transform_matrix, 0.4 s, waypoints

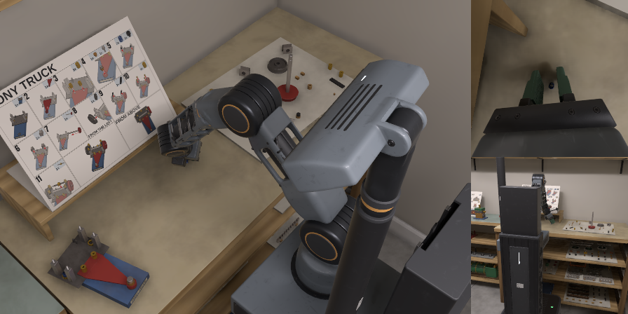R 565 -57 29, 27 -45 -85, -87 -50 -1, 26. Base. Camera -205 616 1186, 43 -49 -76, -75 -66 0
matrix: 0.421 -0.867 0.266 0.565 -0.740 -0.498 -0.453 -0.057 0.525 -0.006 -0.851 0.029; gripper: 0.026
base: 0.000 0.000 0.000

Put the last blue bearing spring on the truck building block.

matrix: 0.420 -0.868 0.267 0.565 -0.740 -0.497 -0.453 -0.056 0.526 -0.007 -0.851 0.027; gripper: 0.022
